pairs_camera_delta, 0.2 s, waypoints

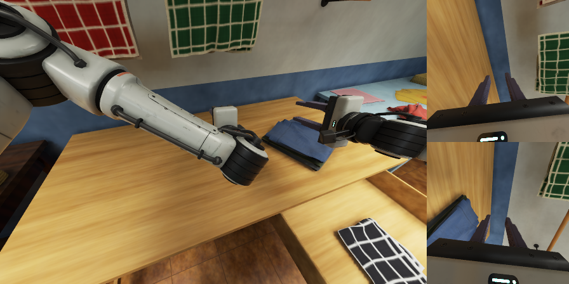R 303 -108 499, -17 -39 90, -5 -91 -41, 43. L 2 -72 459, -17 -39 90, -5 -91 -41, 43. Base. Head 0 42. Camera 1287, 0 -74 -67

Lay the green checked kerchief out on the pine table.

R: position x=+1 y=+1 z=-1 rotation rx=+0.0 ry=+0.0 rz=+0.0 | L: position x=+1 y=+0 z=+0 rotation rx=+0.1 ry=-0.2 rz=-0.1 | base forward=+0 left=+0 turn_left=+3.5
